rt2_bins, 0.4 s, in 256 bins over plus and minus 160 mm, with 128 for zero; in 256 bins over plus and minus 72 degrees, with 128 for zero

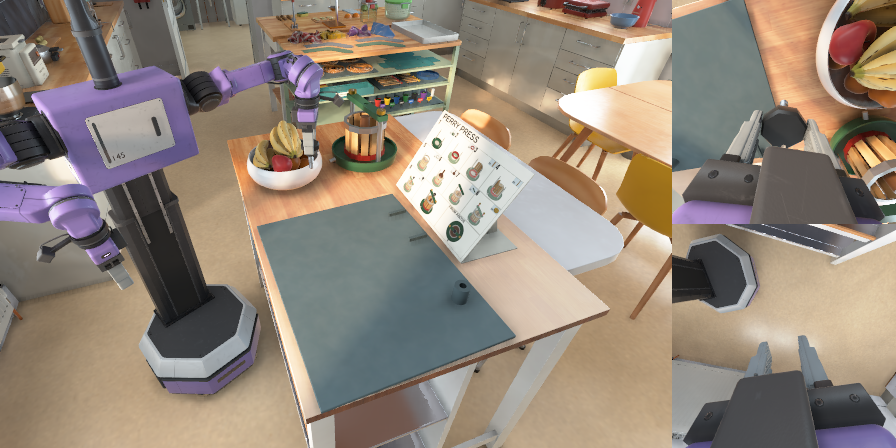R 442 -212 1034, 0 8 -100, 100 0 0, 38. L 409 394 1130, 0 0 -100, -69 73 0, 57. Base. Camera 1216 -262 1674, -56 53 -64, 69 72 -1

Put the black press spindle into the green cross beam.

0 128 127 128 128 128 128 152 128 127 128 128 128 128 127 128 128 137
